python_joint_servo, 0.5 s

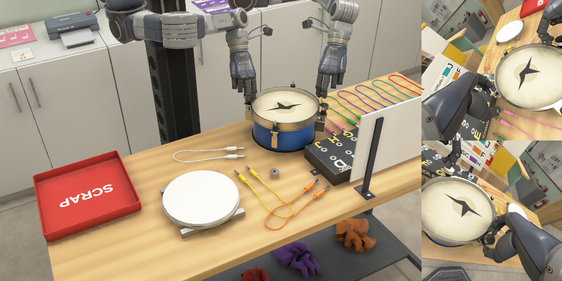R joints -12 102 -102 105 73 -102 136, 348 60 132, 0 0 -100, 93 -36 0, 36, tips 15 22 124, 24 72 125, 7 72 125, -10 40 66, -21 40 59. L joints 65 89 -85 92 107 -62 -30, 504 238 162, -1 0 -100, -60 80 1, 36, tips 15 -21 125, 23 -72 126, 6 -72 125, -10 -40 66, -22 -39 60. Torso joints 593. Base. Camera 1361 -614 866, -71 37 -60, 50 86 -6
right.servo_j([-0.204, 1.782, -1.788, 1.835, 1.272, -1.783, 2.375])
right.gripper.move(0.036)
right.move_thumb(0.015, 0.022, 0.124)
right.move_index(0.024, 0.072, 0.125)
right.move_middle(0.007, 0.072, 0.125)
right.move_ring(-0.010, 0.040, 0.066)
right.move_little(-0.021, 0.040, 0.059)
left.servo_j([1.130, 1.553, -1.489, 1.604, 1.861, -1.086, -0.519])
left.gripper.move(0.036)
left.move_thumb(0.015, -0.021, 0.125)
left.move_index(0.023, -0.072, 0.126)
left.move_middle(0.006, -0.072, 0.125)
left.move_ring(-0.010, -0.040, 0.066)
left.move_little(-0.022, -0.039, 0.060)
torso.move(0.593)
base.move(0.000, 0.000, 0.000)

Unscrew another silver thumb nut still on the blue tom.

right.servo_j([-0.205, 1.783, -1.786, 1.835, 1.273, -1.785, 2.376])
left.servo_j([1.002, 1.561, -1.502, 1.505, 1.844, -1.057, -0.492])
left.move_thumb(0.015, -0.022, 0.125)
left.move_ring(-0.010, -0.041, 0.066)
left.move_little(-0.021, -0.039, 0.060)
torso.move(0.592)
